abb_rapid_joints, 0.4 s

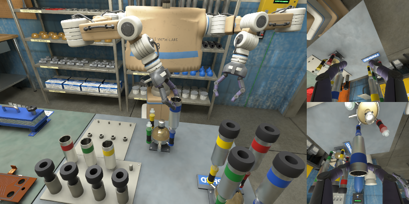R joints 92 18 -82 99 -64 -7 15, 431 11 1022, 22 52 -82, -91 42 2, 35, tips 0 -24 144, 0 27 146. L joints 109 57 -99 138 -72 -2 42, 343 250 1000, 27 -22 -94, 65 76 0, 54, tips 0 36 146, 0 -35 147. Torso joints 527. Base. Camera 950 -104 1357, -84 5 -54, 4 100 3
T_ROB_R: MoveAbsJ [91.7,17.6,-82.4,98.9,-63.9,-6.5,14.8], vmax, fine, tool0;
T_ROB_R: g_MoveTo 34.9;
T_ROB_R: Set_thumb [0.0,-24.2,144.3];
T_ROB_R: Set_index [0.0,27.3,145.8];
T_ROB_L: MoveAbsJ [109.0,56.6,-98.6,138.1,-71.9,-2.3,42.1], vmax, fine, tool0;
T_ROB_L: g_MoveTo 54.1;
T_ROB_L: Set_thumb [0.0,35.6,145.6];
T_ROB_L: Set_index [0.0,-35.2,146.5];
Set_torso [527.0];
Set_base [0.0,0.0,0.0];

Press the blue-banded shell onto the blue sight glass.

T_ROB_R: MoveAbsJ [91.7,17.6,-82.3,99.1,-63.8,-6.8,14.9], vmax, fine, tool0;
T_ROB_R: g_MoveTo 35.9;
T_ROB_R: Set_thumb [0.0,-26.6,144.4];
T_ROB_R: Set_index [0.0,29.3,145.9];
T_ROB_L: MoveAbsJ [109.0,56.7,-98.6,138.3,-71.9,-2.4,42.1], vmax, fine, tool0;
T_ROB_L: g_MoveTo 54.3;
T_ROB_L: Set_thumb [0.0,36.3,145.4];
T_ROB_L: Set_index [0.0,-35.5,146.6];
Set_base [0.2,-0.1,0.0];
